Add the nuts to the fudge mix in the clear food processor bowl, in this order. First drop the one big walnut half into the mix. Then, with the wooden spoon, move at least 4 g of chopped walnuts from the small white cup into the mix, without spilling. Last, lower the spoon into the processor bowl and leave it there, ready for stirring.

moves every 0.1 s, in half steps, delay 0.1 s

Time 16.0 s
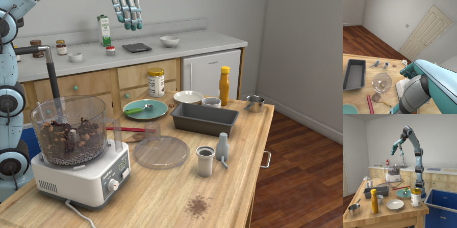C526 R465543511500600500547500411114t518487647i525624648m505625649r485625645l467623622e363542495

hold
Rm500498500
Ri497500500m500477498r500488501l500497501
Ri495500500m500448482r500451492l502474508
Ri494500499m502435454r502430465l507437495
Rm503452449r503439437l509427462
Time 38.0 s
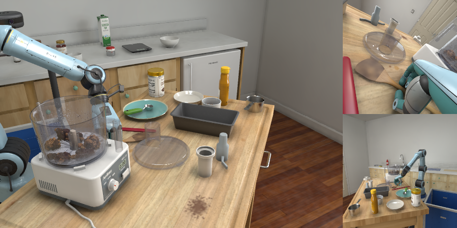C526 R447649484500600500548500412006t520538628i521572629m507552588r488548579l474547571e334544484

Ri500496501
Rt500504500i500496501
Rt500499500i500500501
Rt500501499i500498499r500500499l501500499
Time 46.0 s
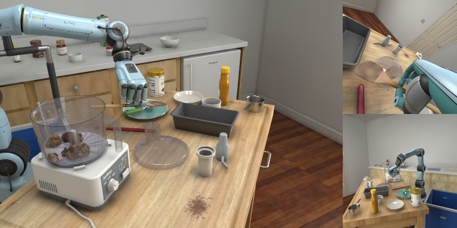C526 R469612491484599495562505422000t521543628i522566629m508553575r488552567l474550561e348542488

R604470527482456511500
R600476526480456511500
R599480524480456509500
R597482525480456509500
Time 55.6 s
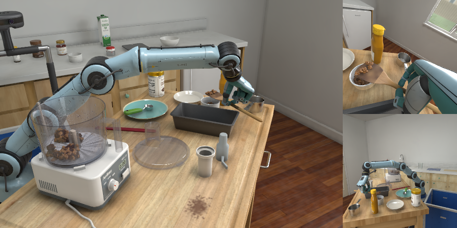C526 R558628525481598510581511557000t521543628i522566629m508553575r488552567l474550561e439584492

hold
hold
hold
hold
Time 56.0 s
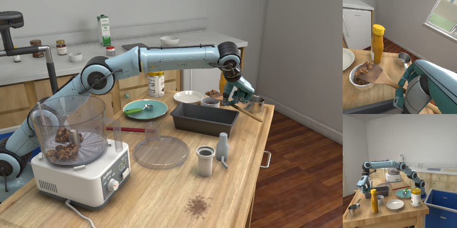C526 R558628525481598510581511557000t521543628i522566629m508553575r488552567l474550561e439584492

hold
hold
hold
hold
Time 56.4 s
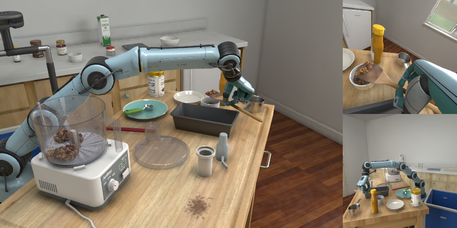C526 R558628525481598510581511557000t521543628i522566629m508553575r488552567l474550561e439584492

hold
hold
hold
hold
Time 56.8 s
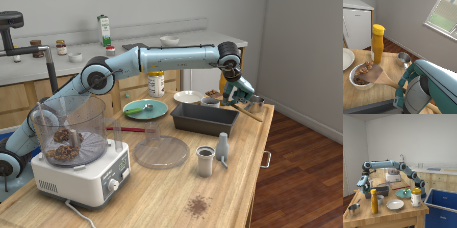C526 R558628525481598510581511557000t521543628i522566629m508553575r488552567l474550561e439584492

hold
hold
hold
hold
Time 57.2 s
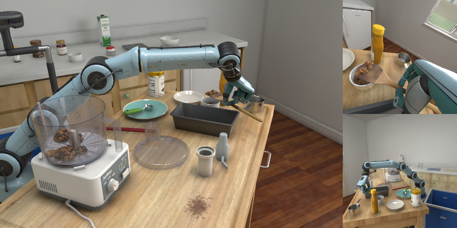C526 R558628525481598510581511557000t521543628i522566630m508553575r488552567l474550561e439584492

hold
hold
hold
hold
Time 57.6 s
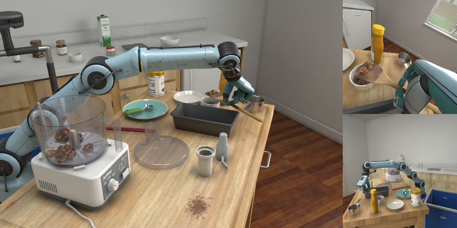C526 R558628525481598510581511557000t521543628i522566629m508553575r488552567l474550561e439584492

R484492496500500502500
R466484490503500503500
R446470483506500507500
R432462476506500507500
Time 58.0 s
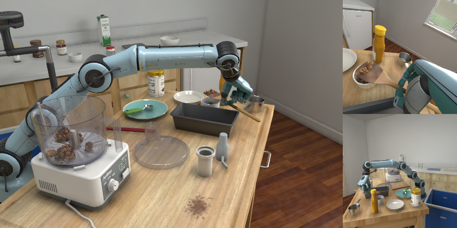C526 R555627524479597510581511557000t521543628i522566630m508553575r488552567l474550561e438582492

R419454465506500509500
R410448455506500507500
R406440441505500505500
R403436428503500503500
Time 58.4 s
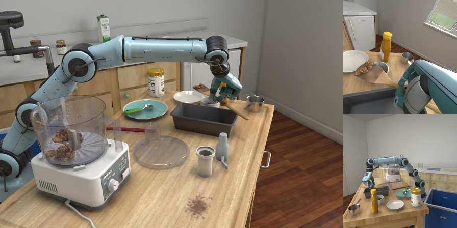C526 R540619518476596514581512558000t521543628i522566630m508553575r488552567l474550561e424568488

R401432420503500503500
R402432416
R403430413
R404430409
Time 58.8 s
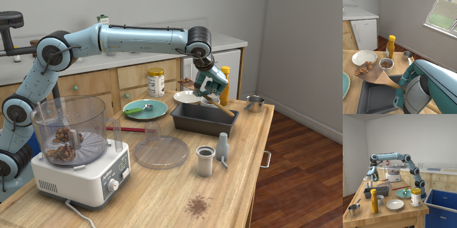C526 R525608505475596516581512558000t521543628i522566630m508553575r488552567l474550561e408558483

R407430404
R411432401
R416434398
R417434393
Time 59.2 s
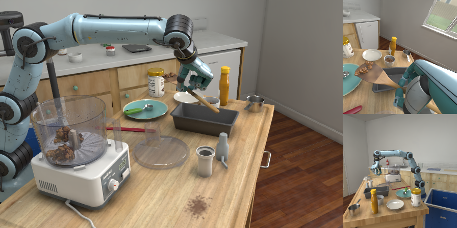C526 R511599492475595516581511558000t521543628i522566630m508553575r488552567l474550561e398553479

R422434390
R426436387
R427442385
R426446383
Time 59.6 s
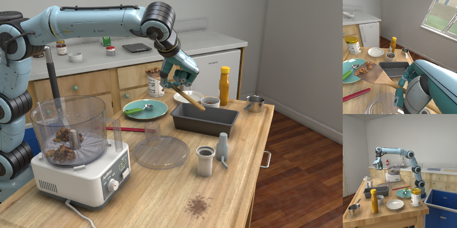C526 R497588472475595516581511558000t521543628i522566630m508553575r488552567l474550561e387548474

R422452382
R420460380
R414468382
R410476385496498501500
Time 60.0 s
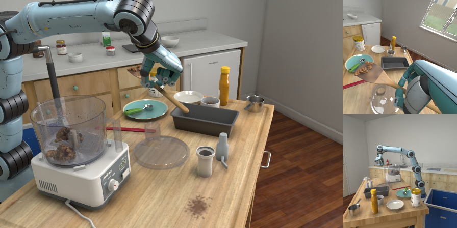C526 R486581456475596516581511557000t521543628i522566630m508553575r488552567l474550561e382547471

R407484386496498499500
R403492389494500500500
R399498390493500498500
R397504390
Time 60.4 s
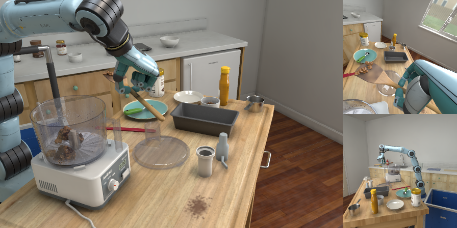C526 R469579436476596514581512557000t521543628i522566630m508553575r488552567l474550561e373545468

R397506390493500498500
R398508392493498498500
R398508394491498496500
R400510400488498495500
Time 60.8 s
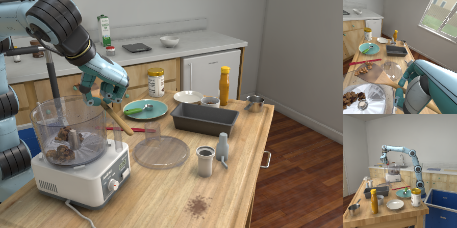C526 R454580421478597512581511557000t521543628i522566630m508553575r488552567l474550561e368544467

R420510423479500489500
R443508455471500485500
R465504484466500480500
R478502502463500478500
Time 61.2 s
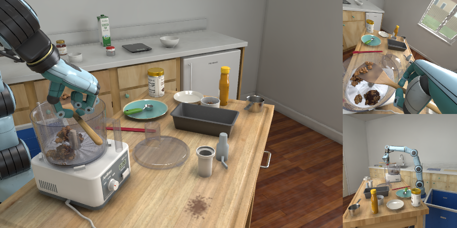C526 R442582410485599501582512556000t521543628i522566630m508553575r488552567l474550561e361543469

R485496512463500476500
R486492518463500476500t500517492i504481486
R485488520463500476500
R485486522464500474500
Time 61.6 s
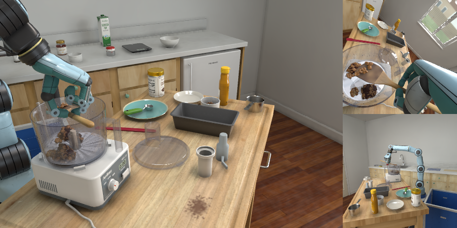C526 R440581411497598481584513553000t521543628i522566630m508553575r488552567l474550561e351541481

R482484525462500475500
R480482528462500473500
R475478533460500473500
R474476536460500471500
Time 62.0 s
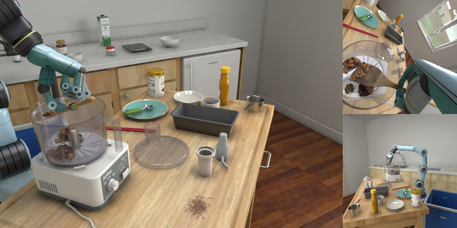C526 R437578414512590459586512550000t519543628i523566630m508553575r488552567l474550561e336542498

R475476538460498473500
R476478535462498475500
R479482530467500477500
R482484527472500480500
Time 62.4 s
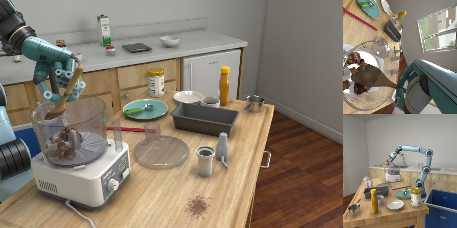C526 R434574419524577441587510548000t519543628i523566630m508553575r488552567l474550561e322546512

R485488520480500485500e449514542
R489490515485500489500
R494496508490500494500
R497498505
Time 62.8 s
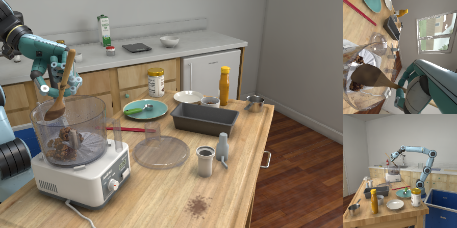C526 R433572421529569434588509547000t519543628i523566630m508553575r488552567l474550561e316548517

Rt503517492
hold
hold
hold
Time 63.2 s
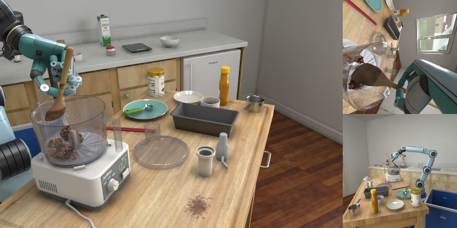C526 R432572422529568433588509547000t520543628i523566630m508553575r488552567l474550561e315548518

hold
hold
hold
hold
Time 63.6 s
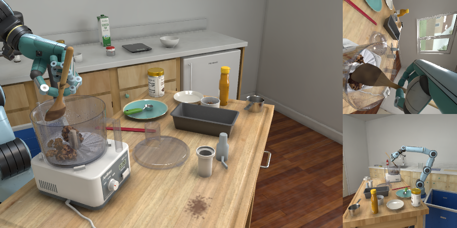C526 R432572422529568433588509547000t520543628i523566630m508553575r488552567l474550561e315548518

hold
hold
hold
hold
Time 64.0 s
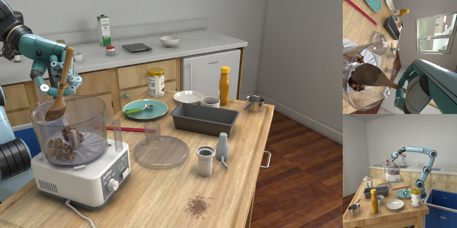C526 R432572422529568433588509547000t520543628i523566630m508553575r488552567l474550561e315548518

hold
hold
hold
hold
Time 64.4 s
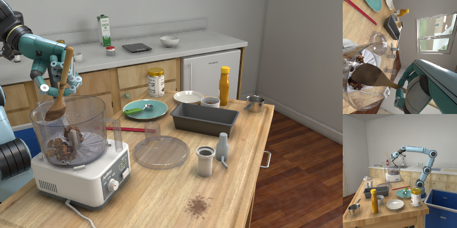C526 R432572422529568433588509547000t520543628i523566630m508553575r488552567l474550561e315548518

hold
hold
hold
hold
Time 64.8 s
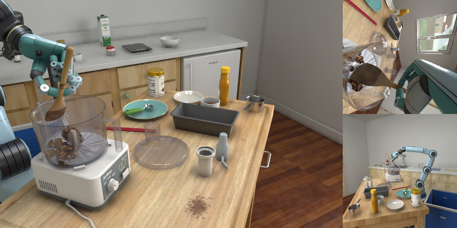C526 R432572422529568433588509547000t520543628i523566630m508553575r488552567l474550561e315548518

hold
Rt504517491
hold
hold
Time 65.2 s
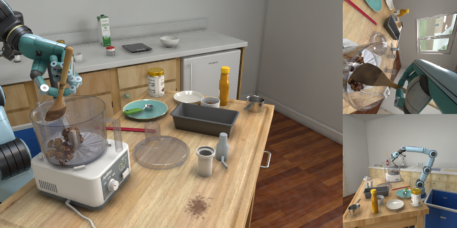C526 R432572422529568433588509547000t520543628i523566629m508553575r488552567l474550561e315548518

hold
hold
hold
hold
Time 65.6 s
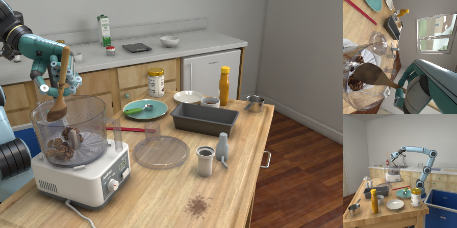C526 R432572422529568433588509547000t521543628i523566629m508553575r488552567l474550561e315548518

hold
hold
hold
hold
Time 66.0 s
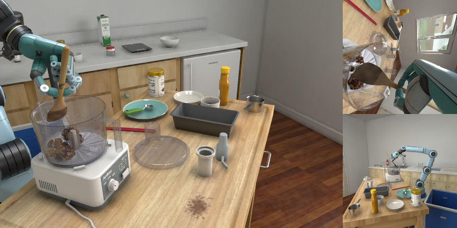C526 R432572422529568433588509547000t521543628i523566629m508553575r488552567l474550561e315548518

hold
hold
hold
hold
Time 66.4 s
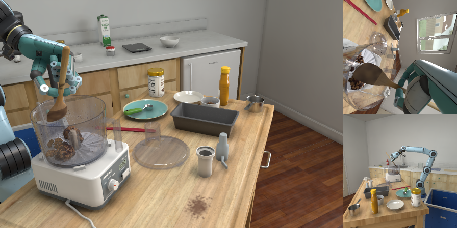C526 R432572422529568433588509547000t521543628i523566629m508553575r488552567l474550561e315548518

hold
hold
hold
hold
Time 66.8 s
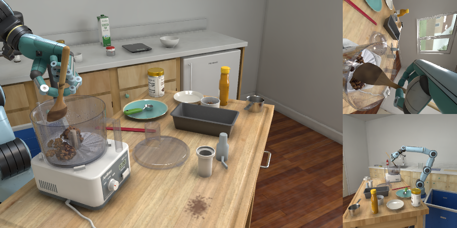C526 R432572422529568433588509547000t521543628i523566629m508553575r488552567l474550561e315548518

hold
hold
hold
hold
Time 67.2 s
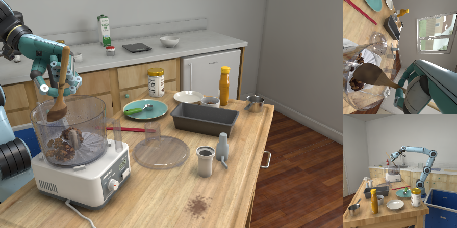C526 R432572422529568433588509547000t521543628i523566629m508553575r488552567l474550561e315548518

hold
R501474498503494497500
R503448497509488496500
R515416502517482494500
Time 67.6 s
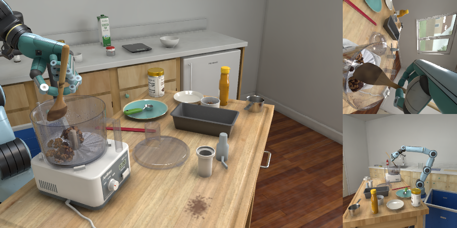C526 R433570422531569434587508549000t521543628i523566629m508553575r488552567l474550561e315548518

R531400515521478495500
R559416538520482497500
R586446562515488500500
R604478583511494501500
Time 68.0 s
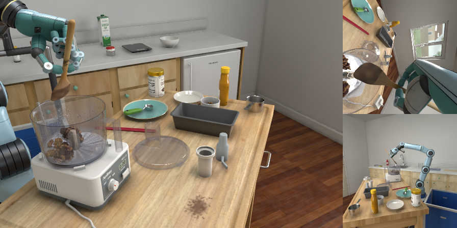C526 R439557425538574445582501558000t521543628i523566629m508553575r488552567l474550561e323545513

R613496593507500502500
R614506597
R614512599504502501500
R614520599
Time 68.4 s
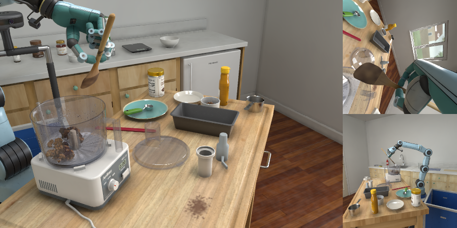C526 R459556441537577448582500558000t521543628i523566629m508553575r488552567l474550561e324543499

R612528599
R610534598502502500500
R608540598
R605546597
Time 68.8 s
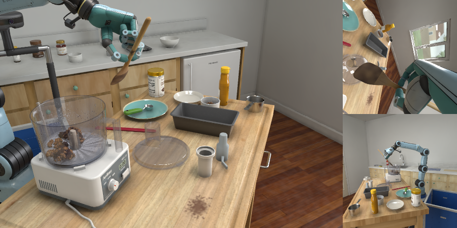C526 R474560454535578448582500557000t521543628i523566629m508553575r488552567l474550561e329542492

R605552597500502498500
R603558595
R603562595499502496500
R601562594499502496500
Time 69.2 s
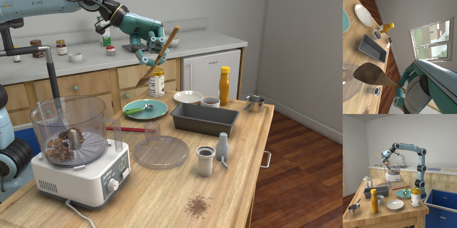C526 R493570471535578447583500555000t521543628i523566629m508553575r488552567l474550561e343540487

R601564594
R599562594499502496500
R599560596499502496500
R600556598497502495500
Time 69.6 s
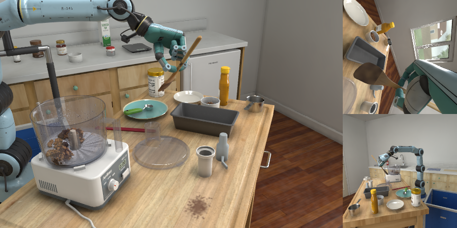C526 R508578483535577446584500554000t521543628i523566629m508553575r488552567l474550561e354541487

R600554598
R598550601494500493500
R598548601494500493500
R599544605492500492500
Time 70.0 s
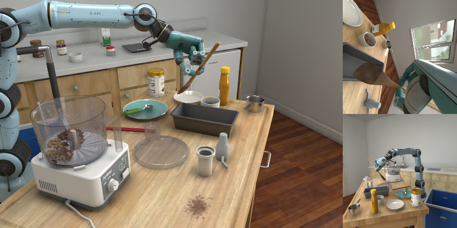C526 R526588501536574444585499553000t521543628i523566629m508553575r488552567l474550561e375545493

R599540605492500492500
R598538607489500490500
R597536605489500490500t504518491i503482487
R590540603489500488500
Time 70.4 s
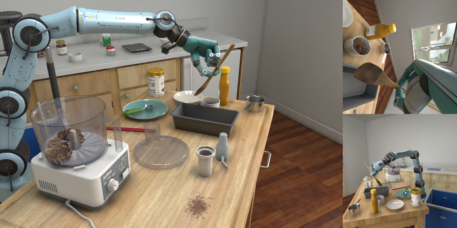C526 R540593515538571440585499552000t521543628i523566629m508553575r488552567l474550561e388549499

R581544597489500488500
R562542579487500489500
R542536559489500488500
R522524536
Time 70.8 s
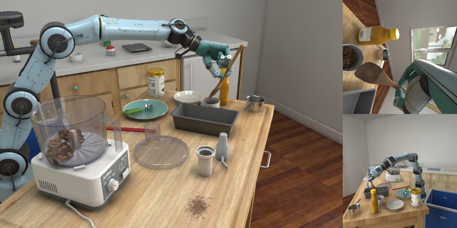C526 R553600529541564435585498552000t522543628i523566629m508553575r488552567l474550561e403557508

R511514520
R504506509497498497500
hold
hold
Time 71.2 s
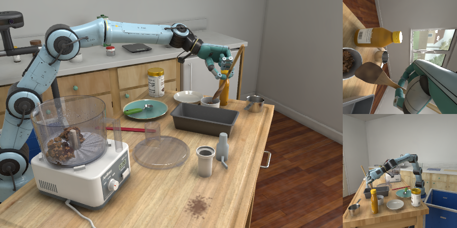C526 R556602533543561434585497553000t522543628i523566629m508553575r488552567l474550561e406560511

hold
hold
hold
hold
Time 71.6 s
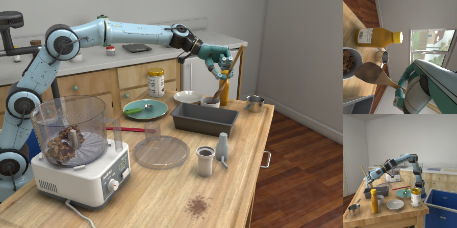C526 R556602533544561434585497553000t522543628i523566629m508553575r488552567l474550561e406560511

hold
hold
hold
hold
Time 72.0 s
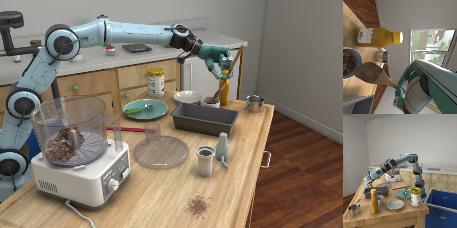C526 R556602533544561434585497553000t522543628i523566629m508553575r488552567l474550561e406560511

R498500499499506504500
R496502499498512507500
R494504500497520511500
R493506498495524514500
